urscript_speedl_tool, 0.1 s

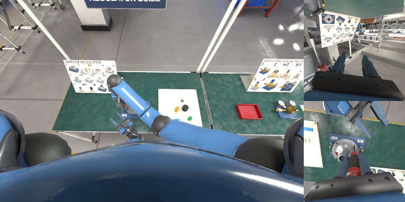R -188 700 348, -1 100 0, -96 -1 -29, 30. L -251 767 258, -75 -3 66, -64 -22 -74, 49. Base. Camera 942, 0 89 45, 100 0 0

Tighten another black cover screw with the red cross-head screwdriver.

speedl(in_tool([0.058, -0.019, -0.003, -0.08, -0.01, -2.06]), a=5) # right
rq_move(253) # right
speedl(in_tool([0.000, 0.000, 0.000, 0.00, 0.00, 0.00]), a=5) # left
rq_move(123) # left
set_base([0.000, 0.000, 0.00])
